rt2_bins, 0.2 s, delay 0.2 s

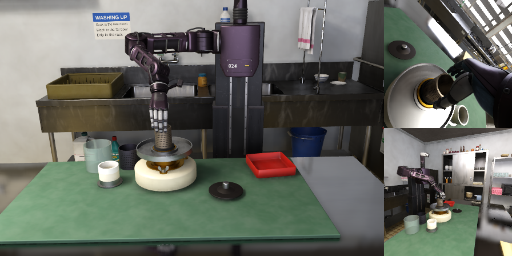R 532 -266 215, 0 0 -100, 99 17 0, 73, tips 12 -4 104, 17 82 106, 3 83 105, -11 83 102, -23 81 89. Base. Camera 1684 -24 601, -94 -12 -32, -12 99 -2

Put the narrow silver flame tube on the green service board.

0 128 128 128 128 128 128 27 128 130 128 128 127 127 128 126 128 128 126 128 128 125 129 128 128 128
